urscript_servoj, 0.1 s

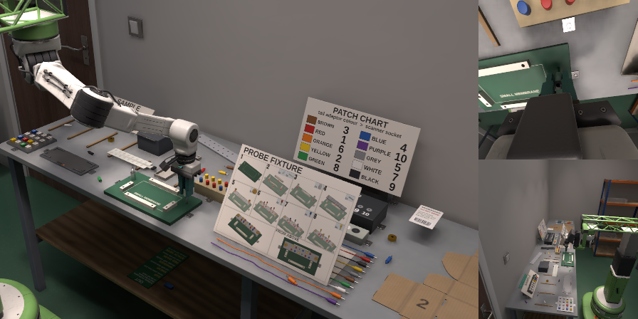R joints 111 90 -121 111 78 -62 4, 521 -440 67, 0 0 -100, 0 -100 0, 18. Torso joints 471. Base. Camera -669 -1487 1079, 72 50 -49, 58 -81 3
servoj([1.9309, 1.5751, -2.1049, 1.9448, 1.3681, -1.0734, 0.0618])
rq_move(207)
set_torso([0.471])
set_base([0.000, 0.000, 0.0000])

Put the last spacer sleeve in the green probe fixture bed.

servoj([1.9303, 1.5709, -2.1089, 1.9421, 1.3617, -1.0711, 0.0633])
rq_move(232)
